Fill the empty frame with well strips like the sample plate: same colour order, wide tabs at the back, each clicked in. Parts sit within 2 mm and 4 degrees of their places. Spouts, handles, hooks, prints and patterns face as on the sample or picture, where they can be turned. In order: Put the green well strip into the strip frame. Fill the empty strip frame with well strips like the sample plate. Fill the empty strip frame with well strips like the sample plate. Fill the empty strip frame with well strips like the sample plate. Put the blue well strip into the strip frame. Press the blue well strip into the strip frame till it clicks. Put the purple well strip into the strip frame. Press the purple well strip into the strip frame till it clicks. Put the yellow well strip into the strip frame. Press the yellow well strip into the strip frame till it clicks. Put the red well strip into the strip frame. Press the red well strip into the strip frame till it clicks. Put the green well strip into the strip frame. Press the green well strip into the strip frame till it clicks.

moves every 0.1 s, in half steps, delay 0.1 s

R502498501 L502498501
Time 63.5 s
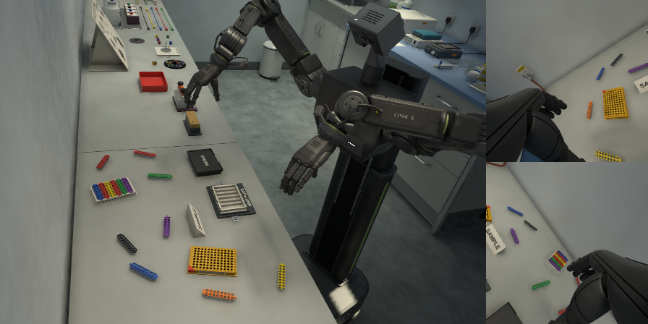C534 R487636528500600500420500440081t513490603i518589604m503590605r489590602l476588586e531581613 L550632431500600500580500560081t513510603i518411604m503410605r489410602l476412586e644590432

R502494501 L502494501
R502486501e500486497 L502486501e497486500
R502470501e500470497 L502472501e498472499
R503454502e498456499 L503454502e498456499
R504442501e498448499 L504442501e498448499
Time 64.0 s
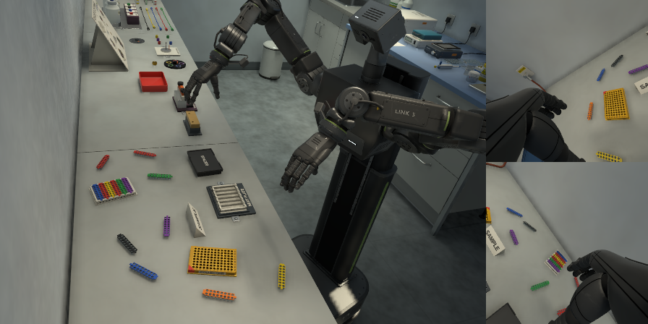C534 R487631528500600500420500440081t513490603i518589604m503590605r489590602l476588586e531577613 L550628431500600500580500560081t513510603i518411604m503410605r489410602l476412586e644587432

R504434501e500444497 L504432501e499444502
R502436501e500444497 L503436500e497444500
R502442501e500444497 L502442501e497446500
R502446501e498446496 L502448501e497446500
R502448501e498446496 L502448501e497448500
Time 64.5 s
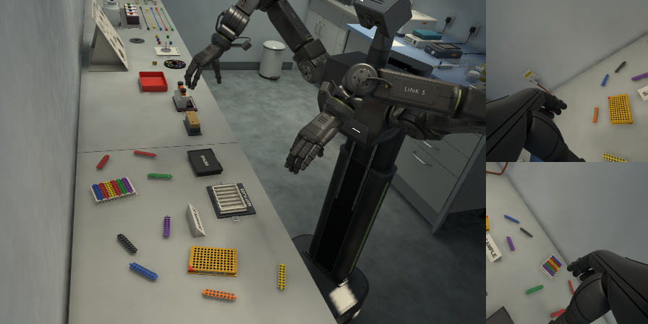C534 R487618528500600500420500440081t513490603i518589604m503590605r489590602l476588586e531565613 L550615431500600500580500560081t513510603i518411604m503410605r489410602l476412586e644575432

R502444501e500448497 L502444501e497446500
R503446502e500448497 L502446501e497448500
R503448502e498450499 L502448501e497450500
R503450502e497450498 L503450502e498450499
R502448501e497448498 L503448502e498448499
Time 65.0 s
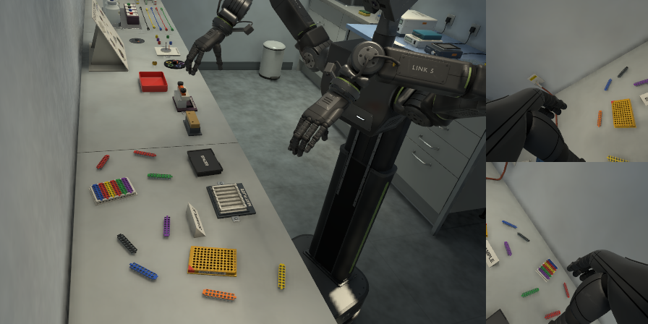C534 R487607528500600500420500440081t513490603i518589604m503590605r489590602l476588586e532554613 L550604431500600500580500560081t513510603i518411604m503410605r489410602l476412586e644563432

R502450501e498446496 L502450501e498448499
R503456500e496448495 L502456501e498450499
R503468500e495458496 L503468500e497462498
hold
hold
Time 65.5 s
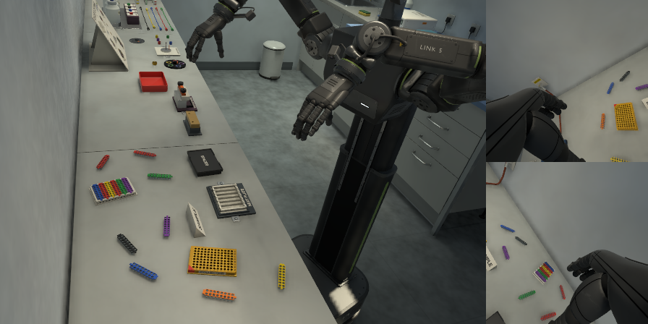C534 R487599528500600500420500440081t513490603i518589604m503590605r489590602l476588586e531544613 L550595431500600500580500560081t513510603i518411604m503410605r489410602l476412586e644554431

hold
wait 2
Rr500497501 L503498502
R503498502i501500500m501500500r500480500l501490505
Ri502500500r501451484l504464503
Rm502500500r502448462l506446484
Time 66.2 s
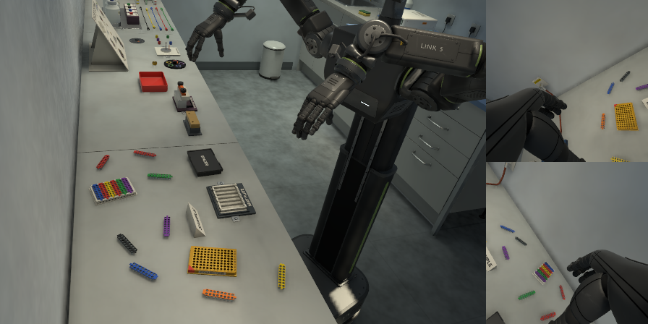C534 R487599528500600500420500440081t513490603i519589604m504590605r489568602l478576591e531544613 L550595431500600500580500560081t513510603i518411604m503410605r489410602l476412586e644554431

Rr502465456l505456462
Rr501489470
Rl501497479
Rr500500498l500501493
Rr500500498 B501501499
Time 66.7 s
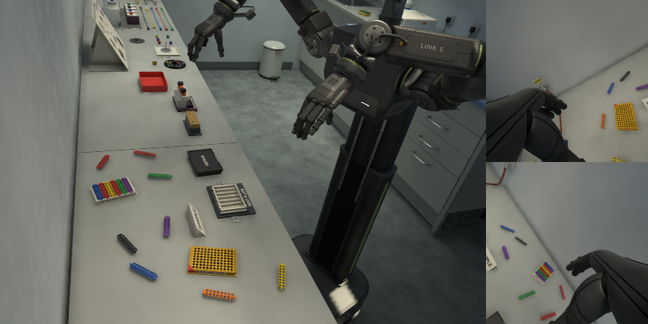C534 R487599528500600500420500440081t513489603i520589604m505590605r491533559l482532553e531544613 L550595431500600500580500560081t513510603i518411604m503410605r489410602l476412586e644554431

Rl500501497 B507503496
B516507489
Rr500500498 B527512482
B536516477
B544519472
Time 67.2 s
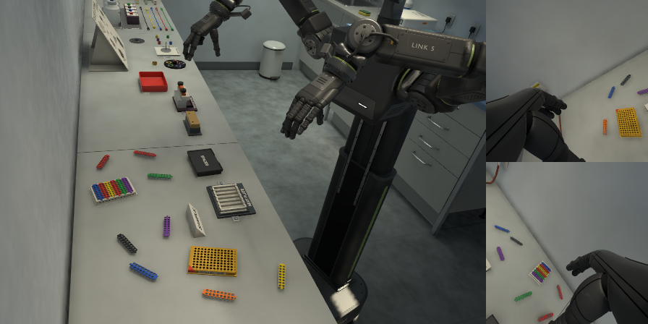C534 R481599526500600500417500444081t513489603i520589604m505590605r491533556l482533550e528544607 L540595426500600500583500556081t513510603i518411604m503410605r489410602l476412586e633554421

B549522468
B553523466
B554523465
B553522465
B550522467
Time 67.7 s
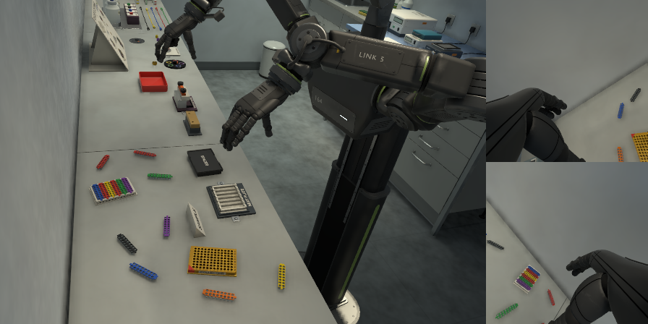C534 R465599518500600500411500454081t513489603i520589604m505590605r491533556l482533550e522544597 L511596412500600500589500546081t513510603i518411604m503410605r489410602l476412586e608554400

B545520471
B538516475
B529512481
B519509488
B509505494
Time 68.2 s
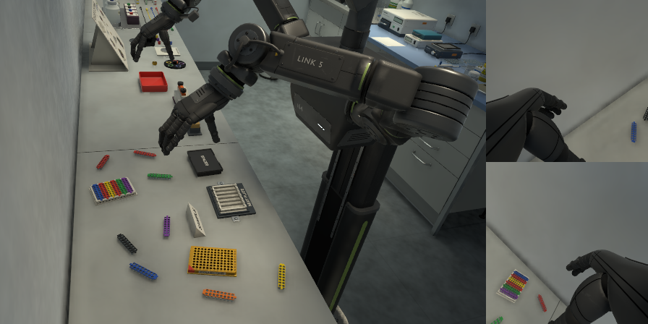C534 R450599514500600500407501462081t513489603i520589604m505590605r491533556l482533550e515544586 L486596404500600500593499538081t513510603i518411604m503410605r489410602l476412586e578554381

hold
hold
hold
hold
hold
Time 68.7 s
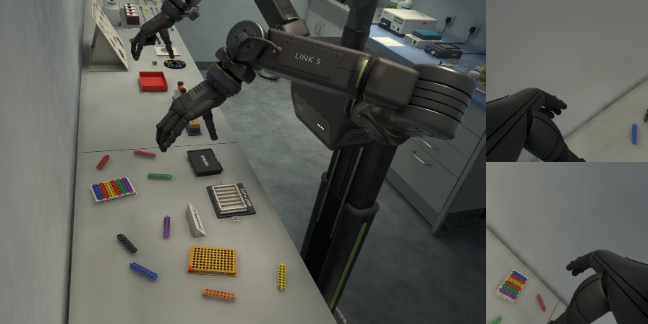C534 R451599515500600500407500463081t513489603i520589604m505590605r491533556l482533550e514544585 L487595405500600500593500537081t513510603i518411604m503410605r489410602l476412586e577554380

hold
hold
hold
hold
hold
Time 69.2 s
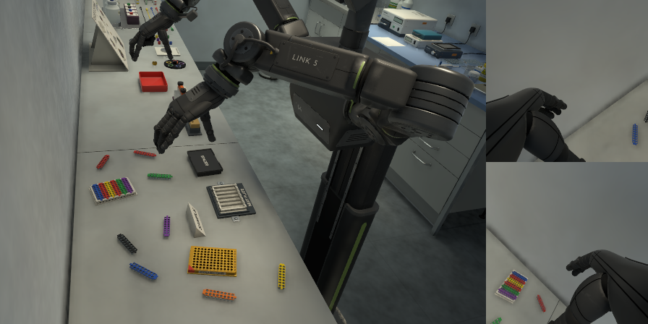C534 R450599514500600500407500463081t513489603i520589604m505590605r491533556l482533550e514544585 L486595404500600500593500537081t513510603i518411604m503410605r489410602l476412586e577554380

hold
hold
R499496504499502502500
R490490520495506504500
R476482547488514506500
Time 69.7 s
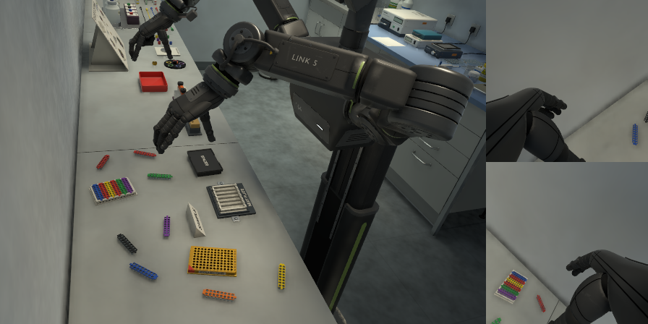C534 R449598515500600499407499464081t513489603i520589604m505590605r491533556l482533550e515545586 L486595404500600500593500537081t513510603i518411604m503410605r489410602l476412586e577554380

R458476578480522507500
R441474611471530509500e526552566
R431480638465536511500e530572577
R426498659457542511500e533598584
R427526667451544509500e530622581
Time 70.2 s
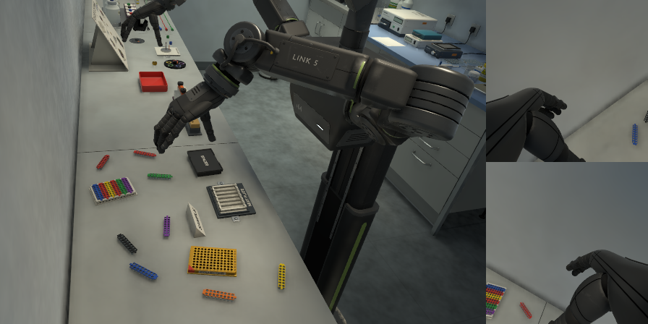C534 R436594537491597478402488486081t513489603i520589604m505590605r491533556l482533550e520558601 L486595404500600500593500537081t513510603i518411604m503410605r489410602l476412586e577554380

R428564663449544505500e518650570
R430610642451542499500e503666550
R429664607457538491500e483684523
R433714558470532480500e460680490
R442746507487526471500e441670459
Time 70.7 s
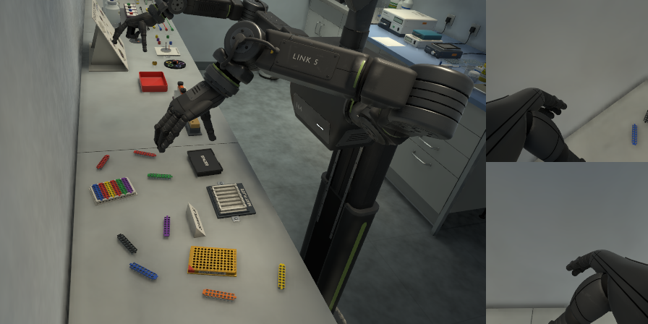C534 R420619565483585450402492520081t513489603i520589604m505590605r491533556l482533550e520593610 L486595405500600500593500537081t513510603i518411604m503410605r489410602l476412586e577554380

R454748451506514468500e424646432
R465728410524502468500e412616411
R474694384535494473500e411588398
R476654373543488482500e410558389
R478612375547484490500e414536387
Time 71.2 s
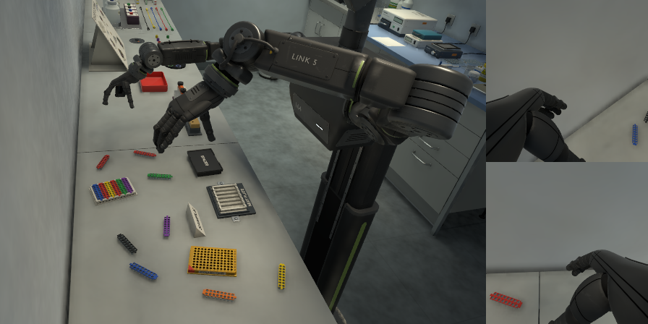C534 R412666549501593463403511523081t513489603i520589604m505590605r491533556l482533550e503617593 L486595404500600500593500537081t513510603i518411604m503410605r489410602l476412586e577554380

R476574383548482498500e423516392
R475542399546482504500e435502400
R475518419541484508500e447494414
R478502439533486509500e459490430
R485496459524490508500e472490450
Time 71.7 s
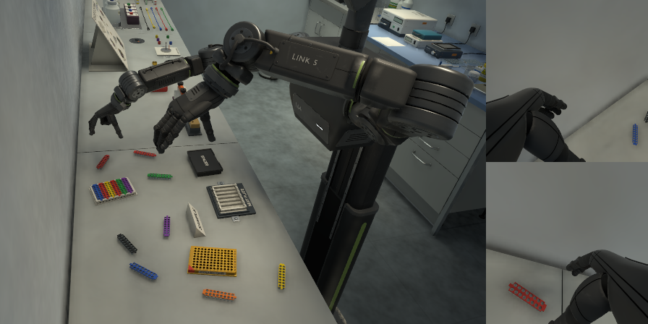C534 R406677529502600494401503513081t513489603i520589604m505590605r491533556l482533550e490618573 L486595404500600500593500537081t513510603i518411604m503410605r489410602l476412586e577554380

R492494477514494505500
hold
hold
hold
hold
hold
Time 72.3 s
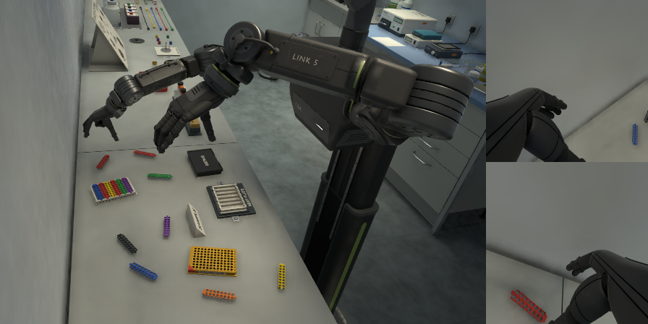C534 R405676526500600500401500510081t513489603i520589604m505590605r491533556l482533550e488617570 L486595404500600500593500537081t513510603i518411604m503410605r489410602l476412586e577554380

hold
R504496501
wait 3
R503508500t500502501i500495501m500498500
R504518501t500507501i500490501m500492500
R504526501t500511501i500486501m500488500
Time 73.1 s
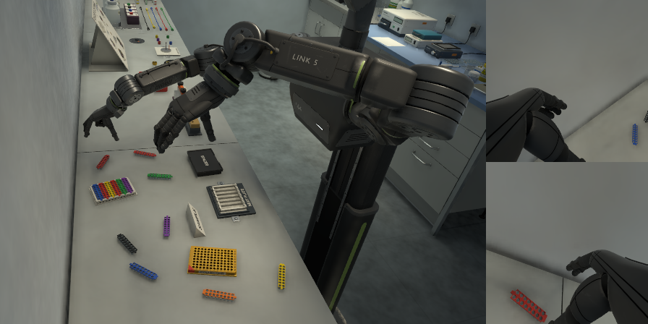C534 R405677526500600500401500510081t513490604i520586605m505589605r491533556l482533550e488618570 L486595404500600500593500537081t513510603i518411604m503410605r489410602l476412586e577554380

R503528502t500512501i500488500m500488500
R502530501t500512500i500489500m500488500
R503528500t500512500i500489500m500488500
R503528500502500501500t500512500i500488500m500488500
R503528500t500512500i500493500m500488500
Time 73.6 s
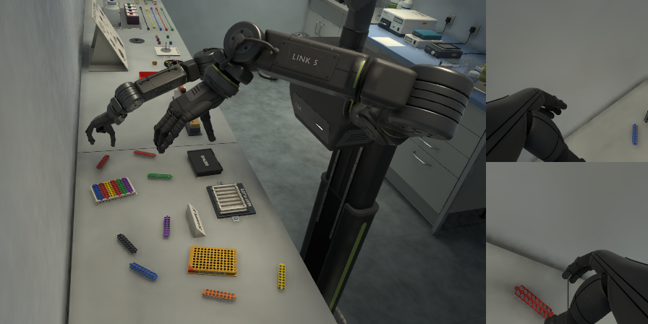C534 R405683527501600500401501510048t513508605i520567606m505570605r491533556l482533550e489621568 L486595404500600500593500537081t513510603i518411604m503410605r489410602l476412586e577554380

R503528500t500509500i500495500m500495500
R503526502t500503500i500497500m500495500
R503518500i500499500m500499500
R503508500t501509498i500494499m500493499r500501498l500500499
Rt500502500i500499500m500499500r500500499l500499500
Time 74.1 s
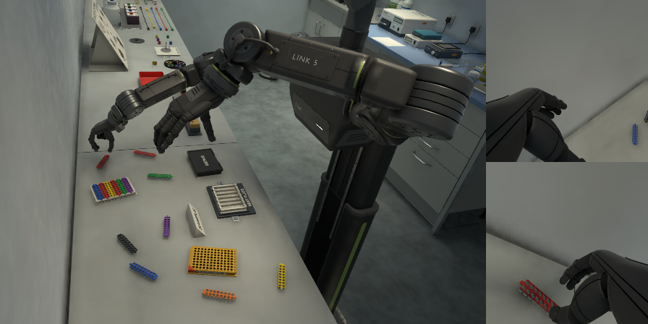C534 R405689527500600500401500510031t513517605i520560606m505561605r491533556l482533550e489623566 L486595404500600500593500537081t513510603i518411604m503410605r489410602l476412586e577554380

Rt500509498i500495499m500495499r500500499l500500499
Rt499497500i500502500m500502500r500500501l500500501
hold
R502508501t500496501
R503524502499502502500t500498501l501500500
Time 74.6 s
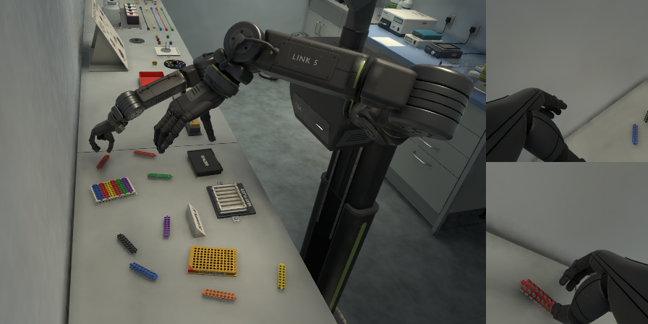C534 R405689526500600500401500510027t512520604i520559605m505559605r491534556l482533550e489623566 L486595404500600500593500537081t513510603i518411604m503410605r489410602l476412586e577554380

R503538502
R503540502
R502536501
R503526500
R503518500
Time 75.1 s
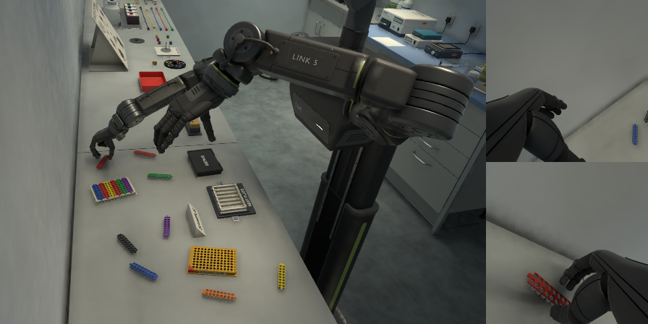C534 R405697527500600500401500511028t513519605i520559605m505560605r491534556l482533550e489627562 L486595404500600500593500537081t513510603i518411604m503410605r489410602l476412586e577554380

R503512500
hold
R502502501
hold
hold
hold
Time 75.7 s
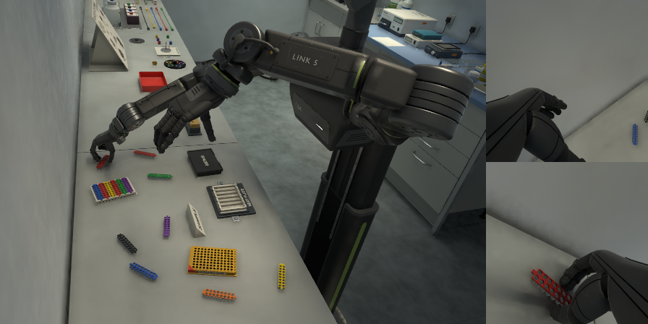C534 R405699527499600500401499511028t513519605i520559605m505560605r491534556l482533550e490628561 L486595404500600500593500537081t513510603i518411604m503410605r489410602l476412586e577554380

Rt500506500i500495500m500495500
Ri500490500m500490500
Rt500506500i500493500m500493500
Rt500505500i500495500m500495500
Rt500502500i500500499m500500499
Rt501507498i500497499m500497499r500500499l500500499
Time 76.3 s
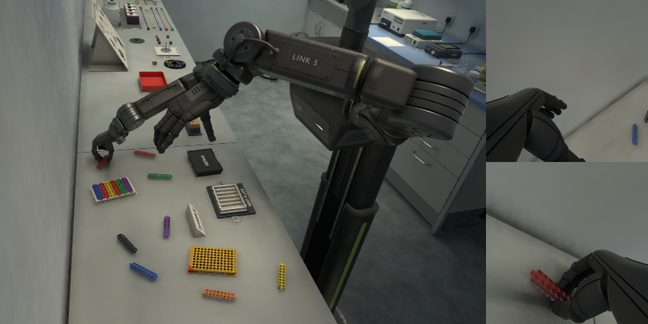C534 R405699527499600500401499511015t513524605i520552605m505552605r491534556l482533550e490628561 L486595404500600500593500537081t513510603i518411604m503410605r489410602l476412586e577554380

Rt501512496i499495498m500495498r500500497l500500498
Rt501515494i499493498m499493497
R504486501500496500500t501514495l501500498
R504462501500492500500i499492498m499492497r500500498l501500498
R515434496501480498500t501513496r500500498e498466543
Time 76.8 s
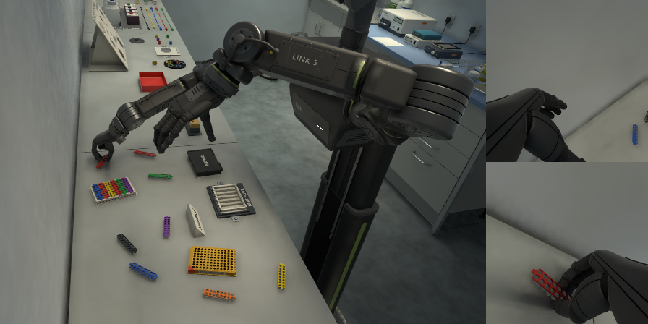C534 R405697527499600500400499509013t513527604i520552605m505552605r492534553l483533547e490627563 L486595404500600500593500537081t513510603i518411604m503410605r489410602l476412586e577554380

R536414484503464500500r500500498l500500498e504456565
R566414474504450501500e514452582
R597430462504442501500r500500498l500500498
R620456452506438499500
R632476445506436499500
